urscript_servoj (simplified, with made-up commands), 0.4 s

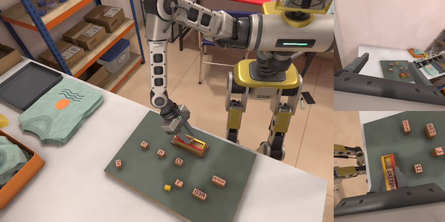R joints -33 140 -25 115 -151 -32 42, 348 -334 91, 20 51 -84, 93 -37 0, 31. L joints 57 36 -5 141 -106 87 35, 373 109 440, 66 -71 -24, -71 -70 13, 110. Torso joints 398. Base. Camera 801 -290 831, -60 -16 -78, -15 99 -8
right: servoj([-0.5782, 2.4392, -0.4342, 2.0132, -2.6272, -0.5626, 0.7308])
right: rq_move(184)
left: servoj([0.9990, 0.6257, -0.0875, 2.4576, -1.8461, 1.5239, 0.6070])
left: rq_move(0)
set_torso([0.398])
set_base([0.000, 0.000, 0.0000])

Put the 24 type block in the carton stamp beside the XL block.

right: servoj([-0.4943, 2.4968, -0.5285, 1.9759, -2.6179, -0.6729, 0.7780])
left: servoj([0.9999, 0.6250, -0.0894, 2.4571, -1.8474, 1.5238, 0.6071])
set_base([0.000, 0.000, -0.0001])
